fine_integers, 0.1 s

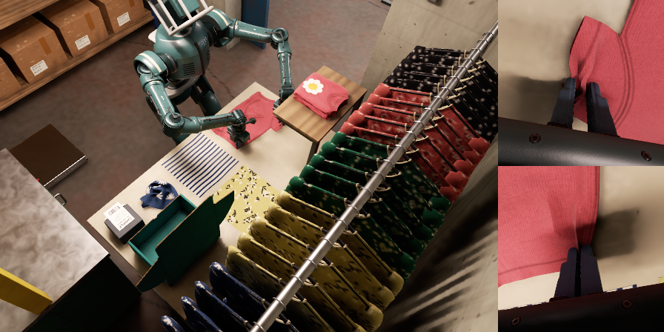R 467 -88 14, 1 0 -100, 100 -1 1, 3. L 536 177 14, 0 -1 -100, -100 0 0, 15. Base. Camera 1178 -892 1501, -33 42 -84, 76 65 3
46680,-8755,1444,22319,22041,186,273,53584,17734,1446,22231,-22149,97,1473,0,0,0

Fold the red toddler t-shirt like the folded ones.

46628,-8829,1137,22335,22044,123,0,53235,17764,1045,22273,-22197,-5,987,-14,-21,0
